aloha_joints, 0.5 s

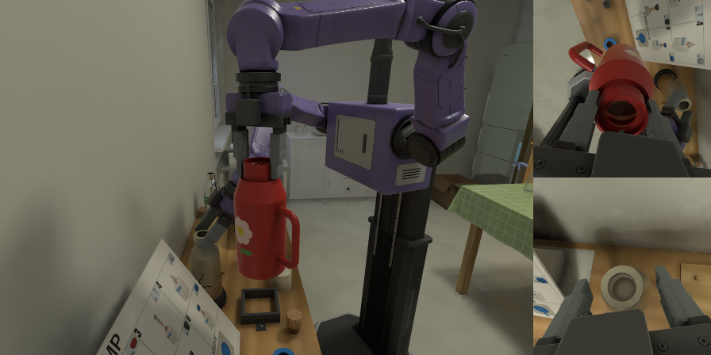R joints 111 -16 49 65 -78 -59 104, 632 110 203, 64 0 -76, 0 -100 0, 76. L joints 155 18 8 75 9 -97 80, 551 323 430, 0 0 -100, 73 -68 0, 53. Torso joints 810. Base. Camera 694 763 564, -32 -90 -31, -94 34 -1
[2.697, 0.315, 0.147, 1.313, 0.166, -1.696, 1.396, 0.56, 1.933, -0.274, 0.851, 1.126, -1.362, -1.024, 1.821, 0.81, 0.810, 0.000, 0.000, 0.000]

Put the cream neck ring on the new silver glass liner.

[2.698, 0.314, 0.147, 1.313, 0.166, -1.697, 1.396, 0.46, 1.932, -0.275, 0.852, 1.122, -1.358, -1.026, 1.817, 0.45, 0.810, 0.000, 0.000, 0.000]
